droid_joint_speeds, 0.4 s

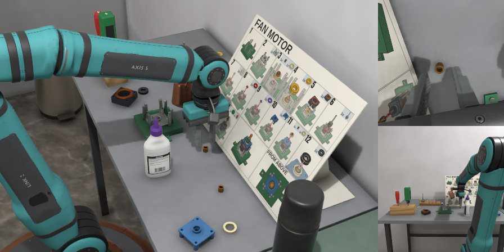R joints 13 -19 129 0 69 -87, 432 -88 43, 0 0 -100, -96 27 0, 33. Camera -248 -828 889, 50 60 -62, 77 -64 0

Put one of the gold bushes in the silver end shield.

[0.01, 0.01, 0.02, 0.00, -0.03, -0.01, 0.70]
